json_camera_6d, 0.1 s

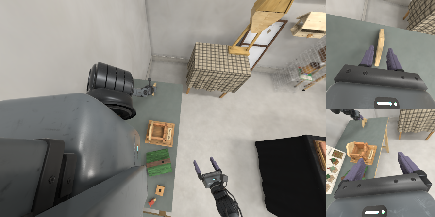R 237 313 639, -17 -53 83, 98 -14 11, 94. L -102 -212 1104, 10 -30 95, 99 14 -6, 38. Base. Camera 1043, 0 -37 -93
{"right": {"position": [0.237, 0.313, 0.639], "rotation": [-0.060, -0.834, -0.549, 0.983, -0.144, 0.111], "gripper": 0.094}, "left": {"position": [-0.102, -0.212, 1.104], "rotation": [0.118, -0.943, -0.312, 0.988, 0.143, -0.056], "gripper": 0.038}, "base": [0.000, 0.000, 0.000]}

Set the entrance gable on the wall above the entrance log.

{"right": {"position": [0.237, 0.313, 0.639], "rotation": [-0.060, -0.834, -0.549, 0.983, -0.144, 0.112], "gripper": 0.094}, "left": {"position": [-0.102, -0.212, 1.104], "rotation": [0.119, -0.942, -0.313, 0.988, 0.143, -0.055], "gripper": 0.038}, "base": [0.000, 0.000, 0.000]}
